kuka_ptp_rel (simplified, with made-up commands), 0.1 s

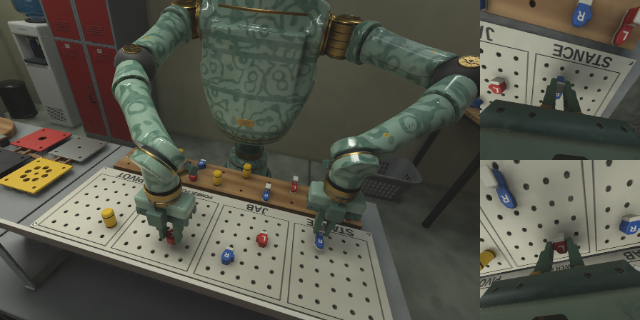R joints 81 5 -98 49 110 -86 71, 571 -64 873, 0 1 -100, 1 100 1, 26. L joints 90 50 -113 100 103 -75 74, 452 271 883, 0 -1 -100, 1 100 -1, 14. Torso joints 371. Base. Camera 862 136 1326, -80 -16 -58, -25 96 8

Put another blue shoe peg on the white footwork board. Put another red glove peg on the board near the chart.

R: PTP_REL {A1 -0.04, A2 -0.09, A3 0.01, A4 -0.15, A5 -0.02, A6 0.02, A7 -0.07}
R: GRIP(16.4)
L: PTP_REL {A1 -0.12, A2 -0.08, A3 0.01, A4 -0.18, A5 -0.06, A6 0.10, A7 -0.10}
L: GRIP(0.0)
